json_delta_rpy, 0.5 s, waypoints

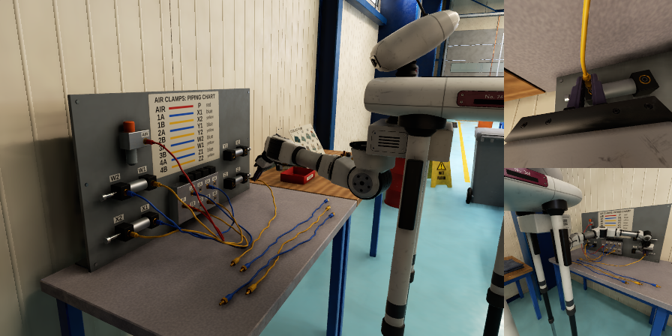R 856 -427 965, 51 1 -86, 1 100 1, 13. Base. Camera 63 1070 1443, 46 -85 -24, -88 -48 1

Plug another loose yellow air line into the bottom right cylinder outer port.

{"arm": {"position": {"x": 16.7, "y": 2.3, "z": -3.7}, "rotation": {"roll": -0.7, "pitch": 0.2, "yaw": 0.0}, "grip": 0.00}, "base": {"forward": 0.1, "left": 0.0, "turn_left": 0.0}}
